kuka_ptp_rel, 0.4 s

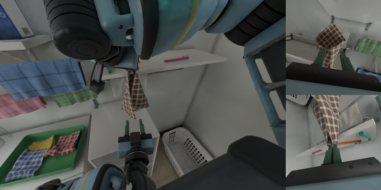R joints 150 15 -100 106 82 -107 116, 475 -97 1277, 66 -45 -60, 56 83 1, 3. L joints 62 3 -85 126 -38 -101 64, 393 -80 1071, 97 -21 -10, 22 98 2, 44. Torso joints 472. Base. Head -20 37. Camera 151 -30 1406, 75 -27 -60, -34 -94 0

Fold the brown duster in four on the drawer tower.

R: GRIP(0.0)
L: PTP_REL {A1 0.70, A2 0.18, A3 2.30, A4 -2.97, A5 1.98, A6 3.39, A7 0.59}
